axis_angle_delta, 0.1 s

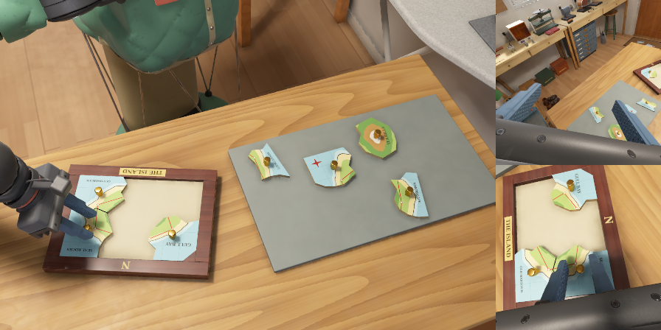R 537 -441 56, 28 42 -86, 83 -56 0, 32. L 717 245 461, 58 -67 -47, -81 -42 -40, 110. Camera 1066 -466 913, -46 32 -83, 57 82 0

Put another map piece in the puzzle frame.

right position: 0.9 2.9 3.0; rotation: 0.13 0.10 0.99 0.6
left position: 0.0 0.0 0.0; rotation: -0.81 -0.55 -0.23 0.1
